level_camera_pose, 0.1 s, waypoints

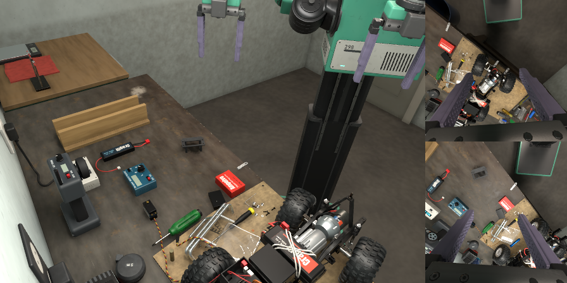R 24 332 733, -1 100 -1, 98 1 -20, 76. L 338 298 559, -3 100 2, 98 3 -19, 80. Camera 699, 2 64 77, 100 -2 0
R506583433499600499598501480076 L584574390497600502598503481080

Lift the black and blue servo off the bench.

R502591428494600496596505472075 L582574389486598513596517478046
